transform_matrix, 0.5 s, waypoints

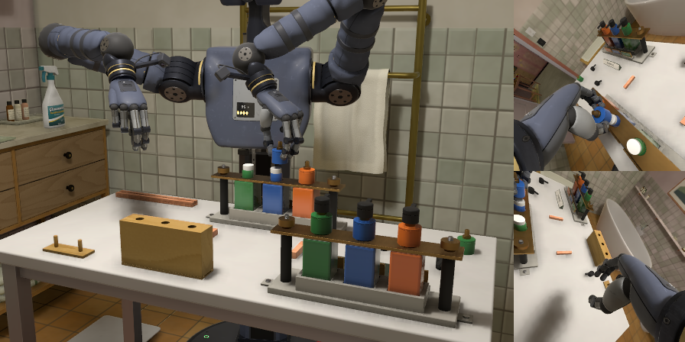R 471 -210 1042, 0 0 -100, 86 51 0, 39, tips 15 20 124, 24 73 125, 6 74 126, -10 41 66, -22 39 60. L 430 94 1021, 0 0 -100, -58 -82 0, 27, tips 15 -26 124, 24 -68 125, 6 -70 125, -10 -43 56, -22 -42 51. Base. Camera 1655 211 1277, -96 -13 -24, -13 99 0
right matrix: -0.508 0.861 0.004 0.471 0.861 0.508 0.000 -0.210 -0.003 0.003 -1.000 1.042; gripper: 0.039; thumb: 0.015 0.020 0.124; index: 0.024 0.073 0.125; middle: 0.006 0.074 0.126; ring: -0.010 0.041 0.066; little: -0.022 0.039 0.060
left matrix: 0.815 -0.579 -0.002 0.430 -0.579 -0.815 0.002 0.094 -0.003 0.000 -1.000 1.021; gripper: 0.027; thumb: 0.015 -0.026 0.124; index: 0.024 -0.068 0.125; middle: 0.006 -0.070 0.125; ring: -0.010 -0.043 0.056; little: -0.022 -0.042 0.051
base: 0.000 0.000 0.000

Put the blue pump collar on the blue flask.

right matrix: -0.508 0.861 0.005 0.471 0.861 0.508 0.000 -0.211 -0.002 0.004 -1.000 1.043; ring: -0.010 0.040 0.066; little: -0.021 0.039 0.059
left matrix: 0.805 -0.593 0.014 0.433 -0.593 -0.805 0.019 0.090 -0.001 -0.024 -1.000 1.013; gripper: 0.012; thumb: 0.017 -0.046 0.118; index: 0.023 -0.057 0.122; middle: 0.005 -0.058 0.121
